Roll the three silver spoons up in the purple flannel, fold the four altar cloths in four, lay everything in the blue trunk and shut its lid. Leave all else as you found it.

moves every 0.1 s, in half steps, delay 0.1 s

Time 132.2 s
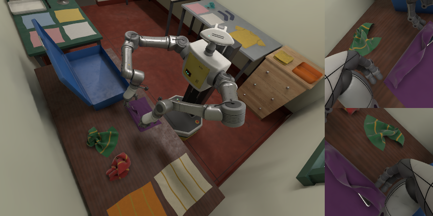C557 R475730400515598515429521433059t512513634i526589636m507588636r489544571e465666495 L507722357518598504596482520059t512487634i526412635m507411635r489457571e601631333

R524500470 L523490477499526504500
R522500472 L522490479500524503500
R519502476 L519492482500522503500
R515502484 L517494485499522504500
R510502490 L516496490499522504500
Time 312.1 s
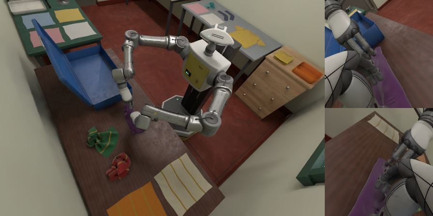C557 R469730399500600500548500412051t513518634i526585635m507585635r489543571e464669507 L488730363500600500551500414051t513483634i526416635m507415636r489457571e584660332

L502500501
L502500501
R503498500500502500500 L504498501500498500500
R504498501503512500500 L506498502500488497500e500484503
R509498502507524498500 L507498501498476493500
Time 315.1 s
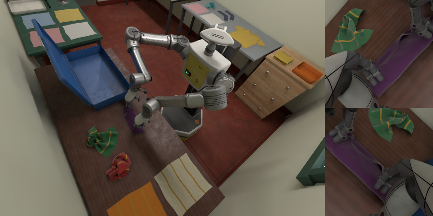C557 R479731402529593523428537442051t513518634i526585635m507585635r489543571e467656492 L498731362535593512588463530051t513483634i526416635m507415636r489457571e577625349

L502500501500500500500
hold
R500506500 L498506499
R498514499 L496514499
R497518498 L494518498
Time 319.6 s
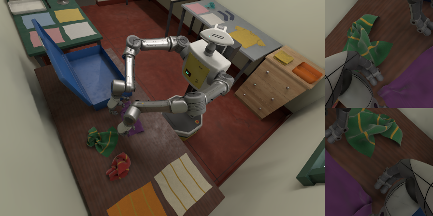C557 R452735388529593523427538442051t513518634i526585635m507585635r489543571e470663479 L473735348535593512588462530051t513483634i526416635m507415636r489457571e561645353

hold
R511494499500502500500 L509496495498502503500
R521490496500506500500 L517494488497504508500
R525488494500508500500 L523492487498504509500
R524490496502506501500 L523494487498504509500
R521492496500506500500 L521494489497504508500e516488490
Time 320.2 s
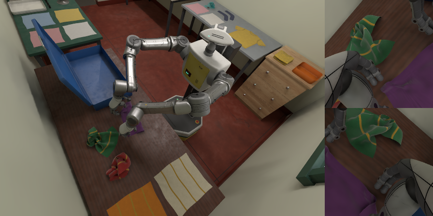C557 R456733387530593522425538446051t513518634i526585635m507585635r489543571e470662478 L477734346531595510590468528051t513483634i526416635m507415636r489457571e566641349

R520494498500506500500 L520494490498504506500
R521494499500506500500 L518492494498502506500
R523496500500504500500 L517494495498502506500
R523496500500504500500 L517494498499502504500
R520498500 L517494498500502503500
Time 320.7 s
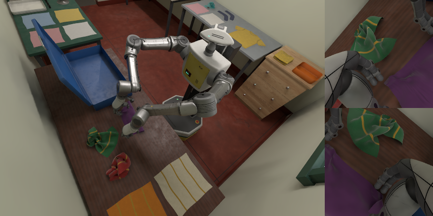C557 R462733386531593521422538449051t513518634i526585635m507585635r489543571e471661478 L481733343526596507593473526051t513483634i526416635m507415636r489457571e572637347

R520498500 L516494500
R522500502e503494492 L514494501
R522500505e502496494 L513494503
R523504506 L515492504499500502500
R522508507 L515494507
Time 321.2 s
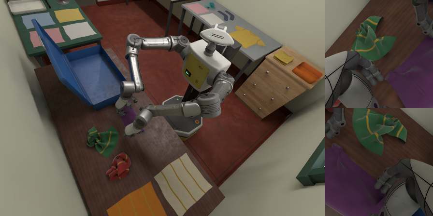C557 R467733386531593521422538450051t513518634i526585635m507585635r489543571e471659478 L484732343525597507593474526051t513483634i526416635m507415636r489457571e575635345

R521510506 L513494506
R515512507 L511496506
R511514506 L511496506
R505516507 L509498507
R502518507 L508498506
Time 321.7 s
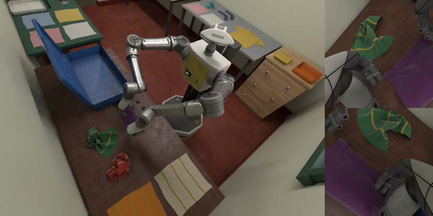C557 R470737387531593521422538450051t513518634i526585635m507585635r489543571e470661479 L487732344525597507593474526051t513483634i526416635m507415636r489457571e577633345

R498514509 L508498506
R496508512 L507498508
R494502513 L505498509
R492500517 L504498508
R488498519 L504498508
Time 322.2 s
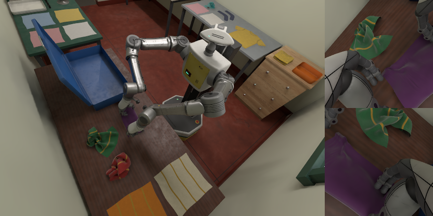C557 R469739390531593521422538450051t513518634i526585635m507585635r489543571e469663481 L488732346525597507593474526051t513483634i526416635m507415636r489457571e578632345

R487498520 L503498510
R487498520 L501498511
R487498520 L501498511e489500507
R488498519 L503498510
R486498517 L503498510
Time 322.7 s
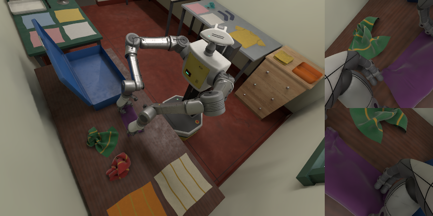C557 R465739395531593521422538450051t513518634i526585635m507585635r489543571e468663486 L488731348525597507593474526051t513483634i526416635m507415636r489457571e577631346

R488500516 L503498510
R484500513 L503498510
R483500512 L501498511
R481498511 L501498511
R481498511e500498500 L501498511
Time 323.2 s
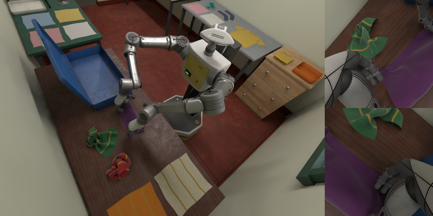C557 R460740398532593521422538450051t513518634i526585635m507585635r489543571e467663489 L488731350525597507593474526051t513483634i526416635m507415636r489457571e576630347

R483498509 L503498510
R481498508 L503498510
R478498508 L501498511
R478498508 L501498511
R478498508 L501498511
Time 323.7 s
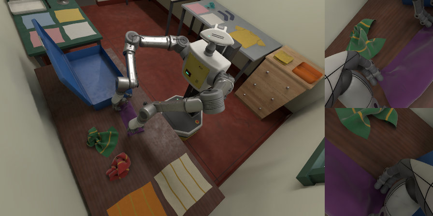C557 R455740400532593521422538450051t513518634i526585635m507585635r489543571e467663491 L488731353525597507593474526051t513483634i526416635m507415636r489457571e576629347

R481498505 L501498511
R486498502 L503498510
R493496499 L501498508
R496490499 L502500507
R497484498 L502498507
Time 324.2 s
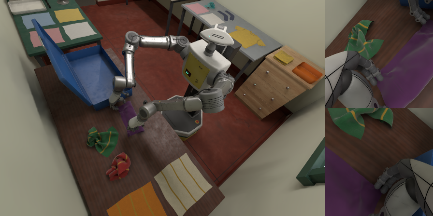C557 R451739400532593521422538450051t513518634i526585635m507585635r489543571e467663491 L488732355525597507593474526051t513483634i526416635m507415636r489457571e575629348

R498478496 L502498507
R501472496 L502498507
R502472497
R503480500
L503498502
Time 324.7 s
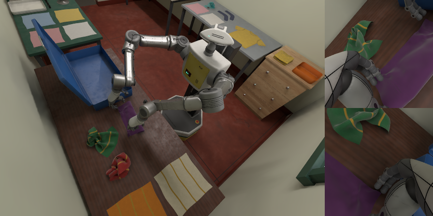C557 R451734399531593521422538450051t513518634i526585635m507585635r489543571e467660490 L488731356525597507593474526051t513483634i526416635m507415636r489457571e575629348

hold
hold
R513498503495498506500t500498500i500501500m500502500 L503500505499500504500i500499500m500499500
R526496503490496513500 L505500509497498510500
R533496503488494516500t499495500i500505500m500504500 L507500513496498515500t499504500i500496500m500496500e514512483
R534496502486494517500t500498500i500502500m500501500 L507500513496500515500t500501500i500499500m500499500e521520473
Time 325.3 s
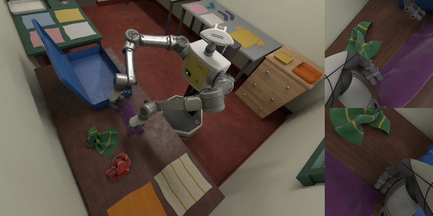C557 R453733399526595517421531447053t513516634i526585635m507586635r489543571e466660494 L488732357520598505594479527052t513483634i526415635m507415636r489457571e577628347

R534498502488494516500t499496500i500504500m500503500 L507502511497500513500t499504500i500497500m500497500
R536498500488494516500t500499500i500501500m500501500 L505502509497498513500t500501500i500499500m500499500
R533498503488494516500t499496500i500504500m500505500e497506513 L506502512496498515500t499504500i500496500m500496500
R533498503488494516500t500499500i500501500m500501500e499502507 L507500513496500515500t500501500i500499500m500499500
R534498502489494514500t499496500i500504500m500504500e498508509 L507500511497500513500t499504500i500496500m500496500
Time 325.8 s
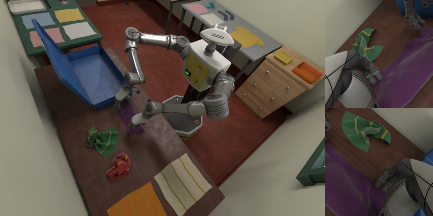C557 R461733399510599507421512440063t512511634i526591635m507591635r489543571e465660499 L489732360508600501596492528061t512488634i526410635m507410636r489457571e583634340

R534498502489494514500t500499500i500501500m500501500 L507502511497500513500t500502500i500498500m500499500e512528481
R532498502488494516500t499496500i500504500m500504500 L506502512496498515500t499505500i500495500m500495500e513528480
R530498504489494514500t499494500i500506500m500506500 L506502512497498513500t499507499i500493500m500493500
R522498502493496509500t499494500 L504500508498500509500
hold
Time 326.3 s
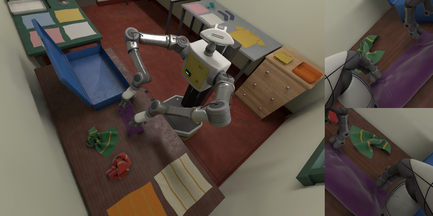C557 R469733399496600497424495435074t511506634i526597635m507596635r489543571e465663502 L489733362496600499596504529074t511494634i526403635m507404636r489457571e587640336

hold
hold
hold
hold
R502506501t500501500 L502506501t500499500i500501500
R500514500501500498500i500499500 L499516502501498498500m500501500
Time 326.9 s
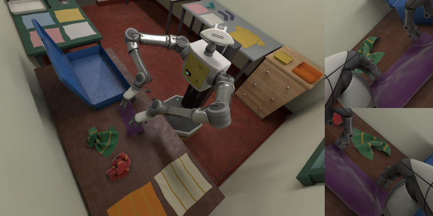C557 R469733399496600496424494435078t511504634i526598635m507598635r489543571e465664501 L489733362495600498596505528079t511497633i526402635m507402636r489457571e587641336

R500520500m500499500 L498520503t500499500
R500520500501502498500t500501500i500498500m500498500 L498520503t500498500i500502500m500502500
R500520500501502498500t500501500 L499520504501500498500
R500518500t500502500i500498500 L499518504
R500518500501500498500t500504500i500497500m500498500 L499518504501498498500i500501500m500501500
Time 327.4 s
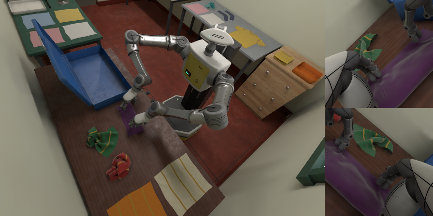C557 R469738398497600498423496436075t511505634i526596635m507596635r489543571e465668500 L488738363497600500596503529074t511495633i526404635m507403636r489457571e584645336

R501518498t500502500i500499500 L500518503t500498500i500501500m500502500
R501518498501500498500 L499518504i500501500
R502518501 L498518503501500498500
R502510501501502498500
L502502501
